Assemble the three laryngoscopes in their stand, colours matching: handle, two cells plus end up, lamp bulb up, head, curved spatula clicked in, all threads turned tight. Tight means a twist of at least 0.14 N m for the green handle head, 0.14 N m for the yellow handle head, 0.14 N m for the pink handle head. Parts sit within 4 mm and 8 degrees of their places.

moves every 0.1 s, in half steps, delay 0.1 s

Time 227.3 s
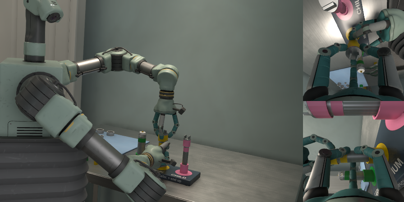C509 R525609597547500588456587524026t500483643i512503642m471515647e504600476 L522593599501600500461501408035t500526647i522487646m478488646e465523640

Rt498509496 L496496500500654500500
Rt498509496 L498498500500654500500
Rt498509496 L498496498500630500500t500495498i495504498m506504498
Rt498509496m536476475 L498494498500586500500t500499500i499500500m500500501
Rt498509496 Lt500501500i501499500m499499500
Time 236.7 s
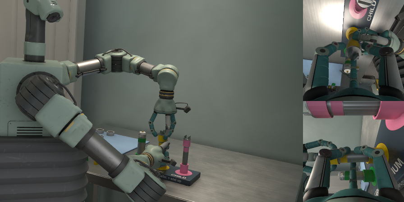C509 R525609597547500588456587524026t500483643i512503642m471515647e504600476 L522593599501600500533500406046t500531647i527485646m473485647e465524641

Rt498509496m536475475 L498498500498352500500
Rt498509495i486513496m537475474 L496498500498352500500
Rt498509495 L498496500500350502500
Rt498509495 L496498498500350502500
Rt498510496i485513496m538474473 L498498498500350502500
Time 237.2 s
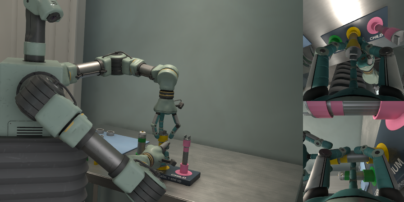C509 R525609597547500588456587524026t500483643i512503642m471515647e504600476 L522593600501600499597499477046t500531647i527485646m473485647e465528642

Rt498511495i483512495m539473470 L496498498500352500500
Rt498512494m540473469 L498498500498352500500
Rt498511494i484513495m539473470 L496498500498352500500
Rt498508496i487513497m536475475 L498498498498350500500
Rt498508496 L496498498500350500500
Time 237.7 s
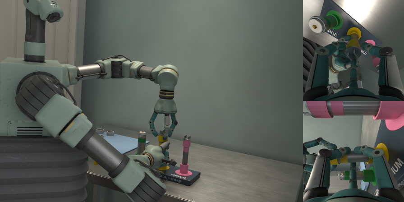C509 R525609597547500588456587524025t500483643i512503642m471515647e504600476 L522593600501600499572500569046t500531647i527485646m473485647e465532642

Rt498509495i486513496m537475473 L498496498500350500500
Rt498510495m538474472 L496498498500352502500
Rt498510495i485513496 L498496500498352502500
Rt498511495i484513495m539473471 L498498500498376500500t500494500i496502500m505503500e506532496
Rt498511495m539473470 L498500500500418500500
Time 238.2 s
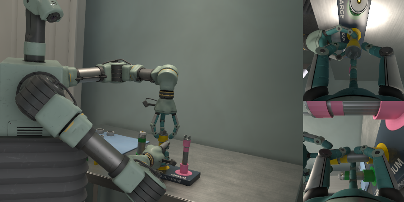C509 R525609597547500588456587524026t500483643i512503642m471515647e504600476 L522593600501600499480501598046t500531647i527485646m473485647e466537643

Rt498511495 L496500498500458500500t500494500i496502500m505503500
Rt498510495m539474471 Lt500499500i499501500m505503500
Rt498510495i485513496 L498498498t500497499i497501499m503502499
Rt498510495m538474472 Lt500493497i492504497m507504496
Rt498510495 Lt500490496i488506495m511506495
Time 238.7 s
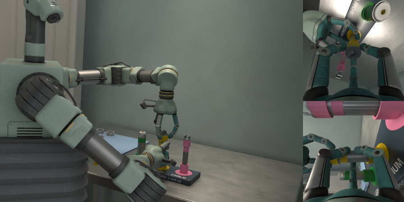C509 R525609597547500588456587524026t500483643i512503642m471515647e504600476 L522593600501600499447501585038t500527647i525487647m478487647e466540643

Rt498510495 Lt500492497i490505496m508505496
Rt498510496
Rt498510495 L496496498500524500500
Rt498510495 L496496498500566500500
Rt498510495m538475473 L498496498500606498500
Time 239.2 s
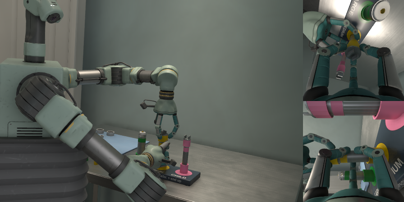C509 R525609597547500588456587524026t500483643i512503642m471515647e504600476 L522593600501600499451501587036t500525646i523486646m478488646e466540643

Rt498509495i486513496 L498496498502632498500t500492497m510505496
Rt498509496m537475474 L498498498502644498500i491506496
Rt498509496 L496496498502648498500i491507496m511505496
Rt498510495i485513496m538474472 L496496498500648500500i490507496
Rt498510495 L496496500500648500500t500491497
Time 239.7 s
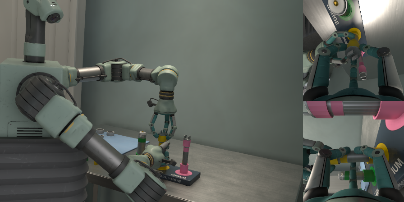C509 R525609597547500588456587524026t500483643i512503642m471515647e504600476 L522594600501600500537500593035t500525646i523486646m478488646e466535643

Rt498510495 L498498500500648500500
Rt498510495 L498496500502648498500i490507496m512506495
Rt498510495 L498496498502648498500t500491497i489508496m513506495
Rt498510495 L496496498502648498500i489508495
Rt498510495 L496498498500650500500
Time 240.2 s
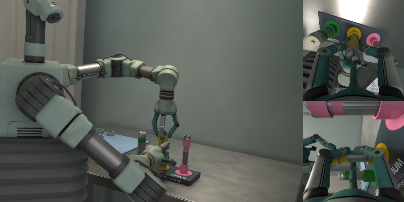C509 R525609597547500588456587524026t500483643i512503642m471515647e504600476 L523594600501600500598499520035t500525646i523486646m478488647e465530642

Rt498510495 L496496500500650500500
Rt498510495 L498496500500650500500
Rt498510495 L498496500500648500500
Rt498510495 L498496498500648498500
Rt498510495 L496496498502648498500
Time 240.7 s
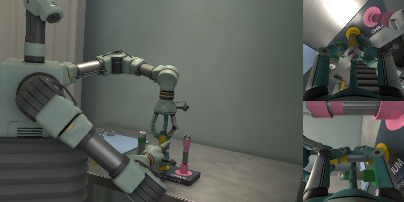C509 R525609597547500588456587524026t500483643i512503642m471515647e504600476 L523594600500600500570500428035t500525646i523487646m478488647e465526641

Rt498510495 L496496498502648498500
Rt498510495 L496496500502648500500
Rt498510495 L498496500500648500500
Rt498510495 L498496500500650500500
Rt498510495 L498496498500650500500
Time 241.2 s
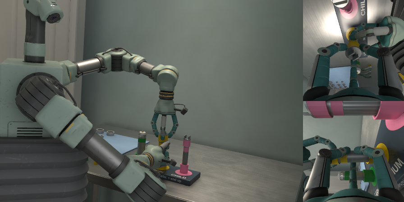C509 R525609597547500588456587524026t500483643i512503642m471515647e504600476 L522594600501600500478500402035t500525647i523487646m478488647e465523640

Rt498510495 L498496498502650500500t500490496i491508496m514505494
Rt498510495m539474471 L496496498502648498500i492510496m515503494
Rt498510495 L498496498502650498500m517501494
Rt500516491i480492485m540479475 L496496498500626500500t500495498i496506498m507500498
L498496498500584500500t500500501i500502500m499499501
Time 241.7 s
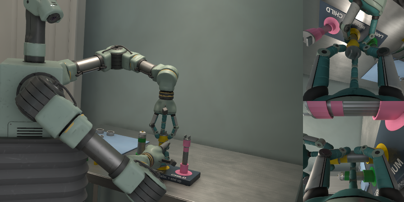C509 R525609597547500588456587524025t500484642i512503641m471515647e504600476 L522594600501600500406501465035t500525646i521483646m477491646e465520639

Rt500516491i479492485m541478474 L498494498t500502500i502501500m498498501
Ri483499490m541476473 Lt500503500i503500500m498496501
Ri485502493m540475474 Lt500503499i504498500m498497500
Rt500514492i486504493m539474474 Li502499500m497498499
Rt500514493i486505494m538474475 Lt500501499
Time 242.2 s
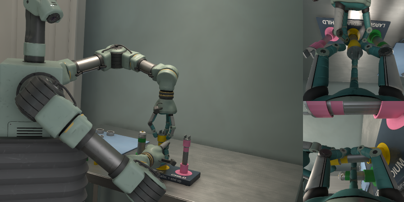C509 R525609598547499588455586524022t500485641i508496638m472517647e504600476 L522593600501600499400501491043t500530647i524483646m473489647e465519639

Rt500513493m537474476 Lm499499500
Ri486506495m536474476
Rt500507497i495501498m520485491 L498496500500492500500
R496498494t500500499i500500499m501500500 L498492500500476500500
R494498494t500499500i501501500m499501500 L498484500500462500500
R494498494t500498500i503502501m498501500 L496474498500452500500
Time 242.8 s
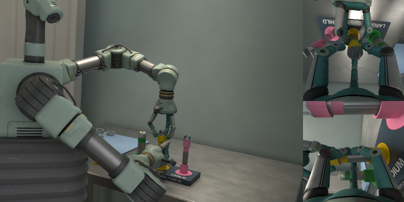C509 R525609597547500588455586524025t500483642i509496638m470518648e504600476 L522593600501600499401501485045t500531646i525483646m471488647e465519639

R494498494t500497500i504502501m498501499 L496456498500454500500
R494496494t500490502i513510504m495503499 L494434500500466500500
R493496487t500480503i519516506m492504499 L479422513500470500500t500501500i502500500m499498499
R489496479t500481503i518517506m496502499 L449424537500466500500m500497500
R482496467t500486503i513513505m500499500 L420446561500458500500i503501501m500497500
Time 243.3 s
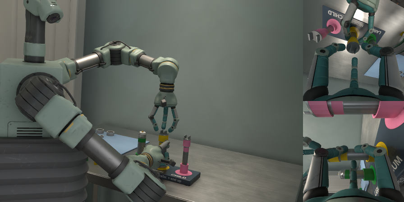C509 R524609596547500589455586524050t500468644i523508643m464521647e504601474 L521583601501600500409501460046t500531646i525483646m471487646e461513640

R475496456t500496502i507508503m503498500e495498460 L396478579500452500500
R468496446t500500501e493498449 L386504588500450502500
R464498437i502503500 L382522590500450502500m500499500
R459498449 L382530590500450502500
R450498475i501501500 L382532588500450502500
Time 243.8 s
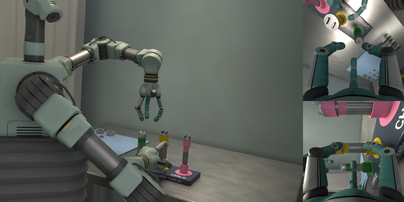C509 R520609588547500588456586523062t500461647i533518647m466520647e503601467 L504580615501600500424501435048t500532646i528484647m472485647e445513653

R438498504 L382532590502448502500
R426498523 L382532590502448500500
R420498533 L382534590500448500500
R417498535 L382534590500450500500
R420496533 L382532588500450502500
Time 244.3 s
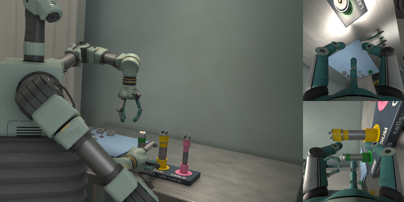C509 R508610588547500589456586523063t500461647i534519646m466520647e499606468 L481587633501600500450501413048t500532646i528484647m472484647e419521667

R424498531 L382532588500450502500
R440498522e477522541 L382532586500448502500
R461498513 L382532588500448502500
L384532588502448502500
L384532588502450502500
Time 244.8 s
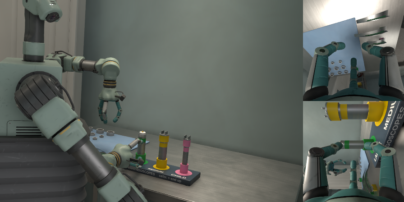C509 R495610593547500588456587523063t500461647i534519646m466520647e494612476 L458593651501600500483500401048t500532646i528484647m472484647e390536671

L384534588502450502500
L382532590502450500500
L382532590500448502500e399578457
L380532590500448502500
L382532590500448502500
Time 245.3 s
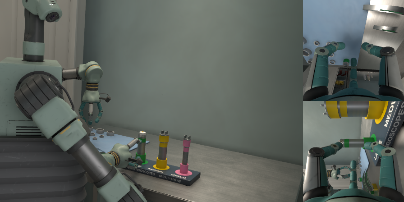C509 R494610594547500589456586523063t500461647i534519646m466520647e493612477 L435600668501600500517500401048t500532646i528484647m472484647e366554665

L382532590502450502500
L384534588502450502500e433514459
L386536584502450502500e438504462
L405542572502458500500
L435550548502468500500
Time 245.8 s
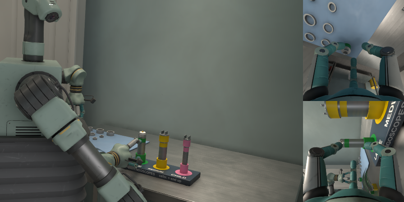C509 R494610594547500589456586523063t500461647i534519646m466520647e493612477 L413608686500600499550499413048t500532646i528484647m472484647e351561656

L464546526
L483530509
hold
hold
L498498498
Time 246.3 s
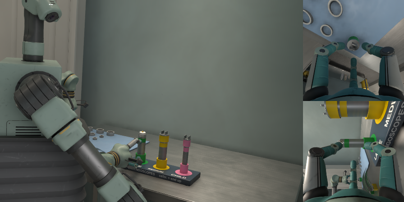C509 R494610594547500589456586523063t500461647i534519646m466520647e493612476 L404616693500600500561500421048t500532646i528484647m472484647e347563653

hold
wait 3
L500496496500498500500
hold
L500496496
hold
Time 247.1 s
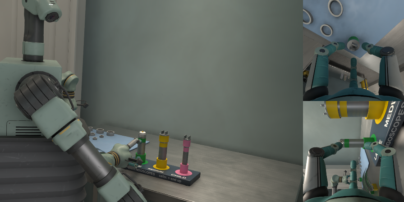C509 R494610594547500588456586523063t500461647i534519646m466520647e493612477 L404616693500600500562500421048t500532646i528484647m472484647e347563653

hold
L498514498
L498530498e502520496
L498542498e500524494
L498542498e500516496
L500536498e500508498
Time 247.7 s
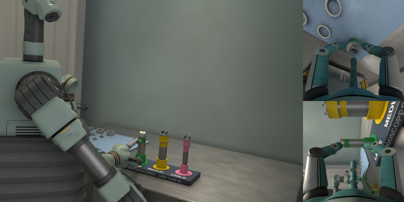C509 R494610594547500588456586523063t500461647i534519646m466520647e493612477 L404620693500600500562500421048t500532646i528484647m472484647e347565652

L500528498t500497501i496502500m504502500e500500500
L498520498t500496501i495503500e500500500
Lt500496500i495503500m504502500e500500500
L498504498t500494500i495503500m504502500
Lt500494500i495503500m504502500
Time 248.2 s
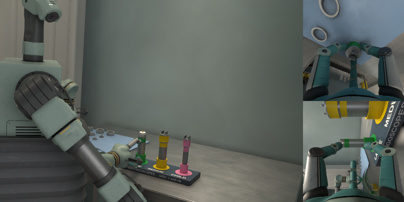C509 R494610594547500589456586523063t500461647i534519646m466520647e493612477 L404626693500600500562500421040t500528647i524486647m475486647e347565652

Lt500499500i499501500m501500500
Lt500497498i494504497m506503498
Lt500493497i489506495m511506496
Lt500490496i486508494m513508494
R500496500 L498494496i487507494
R509496515 L500476496
R518496531 L507454490502502498500m512506495
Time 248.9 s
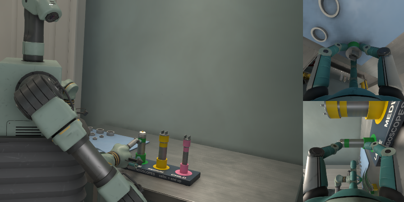C509 R494610594547500588456586523063t500461647i534519646m466520647e493612477 L404626693500600500562500421035t500526646i522488647m477487646e347566652

R527496546 L530438470
R531496552 L560432446500502500500
R531496552 L585434424500502500500e542476533
R529496550 L600440411e557480540
R523496542 L609446405500502500500e571480545
